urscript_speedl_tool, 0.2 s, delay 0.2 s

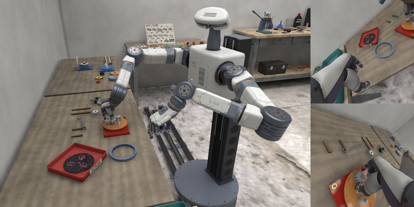R -267 648 1130, 0 100 1, -69 0 72, 32, tips 15 14 124, 15 79 125, 6 43 71, -10 41 61, -22 40 55. L 11 542 819, 0 100 1, 97 0 23, 32, tips 15 -15 124, 15 -79 125, 6 -43 74, -10 -41 66, -21 -39 60. Base. Camera 705, 0 44 90, 100 1 0

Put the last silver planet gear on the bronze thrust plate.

speedl(in_tool([0.000, 0.000, -0.045, 0.00, 0.00, 0.00]), a=5) # right
rq_move(168) # right
set_thumb([0.000, 0.000, 0.000]) # right
set_index([0.000, 0.000, 0.000]) # right
set_middle([0.000, 0.000, 0.000]) # right
set_ring([0.000, 0.000, 0.000]) # right
set_little([-0.002, 0.001, 0.008]) # right
speedl(in_tool([0.000, 0.000, 0.000, 0.00, 0.00, 0.00]), a=5) # left
rq_move(171) # left
set_thumb([0.000, 0.000, 0.000]) # left
set_index([0.000, 0.000, 0.000]) # left
set_middle([0.000, 0.000, 0.000]) # left
set_ring([0.000, 0.000, 0.000]) # left
set_little([0.000, 0.000, 0.000]) # left
set_base([0.000, 0.000, 0.00])
